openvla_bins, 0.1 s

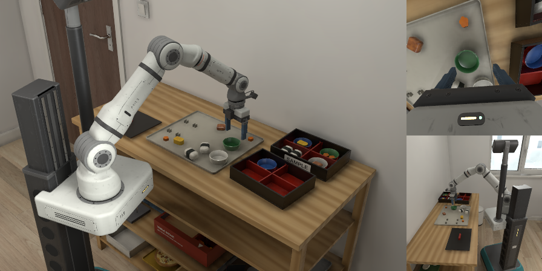R 134 -15 1926, 1 86 51, 61 40 -68, 87. Base. Camera 1073, 0 -86 -52

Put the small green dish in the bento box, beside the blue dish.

126 131 133 128 128 128 202 128 128 128
